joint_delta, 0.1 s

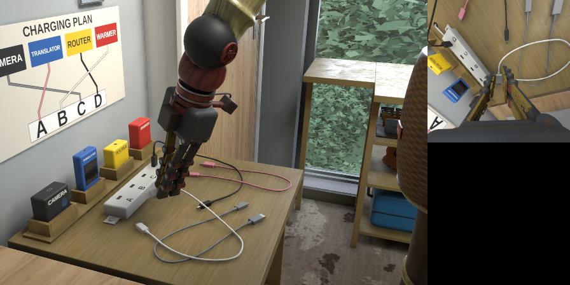R joints -37 40 35 67 -31 27 11, 643 385 79, 32 -6 -95, -75 59 -29, 15. Torso joints 316. Base. Camera 378 1036 457, 24 -89 -39, -96 -26 1

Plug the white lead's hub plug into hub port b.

R499484515512399478430485 B500500500
